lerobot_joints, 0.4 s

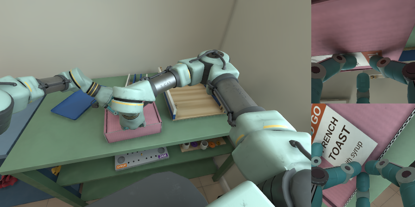R joints 92 27 -95 127 -152 115 72, 462 -97 100, 40 -7 -91, -90 17 -41, 6, tips 0 -11 145, 11 5 146, -9 5 147. L joints 97 3 -127 51 -29 73 0, 568 -98 96, -26 -67 -69, 95 -5 -31, 19, tips 0 18 147, 16 -9 147, -14 -8 146. Torso joints 401. Base. Head -25 43. Camera 101 -35 543, 67 -31 -68, -42 -91 0
{"right_j1.pos": 92.5, "right_j2.pos": 27.2, "right_j3.pos": -94.8, "right_j4.pos": 126.8, "right_j5.pos": -151.7, "right_j6.pos": 115.5, "right_j7.pos": 71.8, "right_grip.pos": 4, "right_thumb_x.pos": 0.0, "right_thumb_y.pos": -11.4, "right_thumb_z.pos": 145.4, "right_index_x.pos": 10.9, "right_index_y.pos": 5.0, "right_index_z.pos": 145.6, "right_middle_x.pos": -8.5, "right_middle_y.pos": 4.6, "right_middle_z.pos": 146.7, "left_j1.pos": 96.9, "left_j2.pos": 2.6, "left_j3.pos": -126.7, "left_j4.pos": 50.5, "left_j5.pos": -28.8, "left_j6.pos": 72.6, "left_j7.pos": 0.4, "left_grip.pos": 14, "left_thumb_x.pos": 0.0, "left_thumb_y.pos": 18.0, "left_thumb_z.pos": 146.9, "left_index_x.pos": 15.6, "left_index_y.pos": -9.2, "left_index_z.pos": 147.0, "left_middle_x.pos": -14.3, "left_middle_y.pos": -8.4, "left_middle_z.pos": 146.3, "t1.pos": 401.0, "forward.pos": 0.0, "left.pos": 0.0, "turn_left.pos": 0.0, "pan.pos": -24.5, "tilt.pos": 42.6}

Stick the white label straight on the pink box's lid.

{"right_j1.pos": 93.3, "right_j2.pos": 23.8, "right_j3.pos": -96.0, "right_j4.pos": 131.8, "right_j5.pos": -152.1, "right_j6.pos": 118.5, "right_j7.pos": 78.4, "right_grip.pos": 15, "right_thumb_x.pos": 0.0, "right_thumb_y.pos": -18.4, "right_thumb_z.pos": 146.4, "right_index_x.pos": 15.9, "right_index_y.pos": 9.1, "right_index_z.pos": 146.6, "right_middle_x.pos": -16.5, "right_middle_y.pos": 9.6, "right_middle_z.pos": 146.7, "left_j1.pos": 96.6, "left_j2.pos": 2.4, "left_j3.pos": -126.9, "left_j4.pos": 50.2, "left_j5.pos": -29.0, "left_j6.pos": 72.6, "left_j7.pos": 0.3, "left_grip.pos": 21, "left_thumb_x.pos": 0.0, "left_thumb_y.pos": 23.9, "left_thumb_z.pos": 149.9, "left_index_x.pos": 25.7, "left_index_y.pos": -11.1, "left_index_z.pos": 149.7, "left_middle_x.pos": -14.8, "left_middle_y.pos": -8.9, "left_middle_z.pos": 146.6, "t1.pos": 399.1, "forward.pos": 0.0, "left.pos": 0.0, "turn_left.pos": 0.0, "pan.pos": -24.5, "tilt.pos": 42.6}
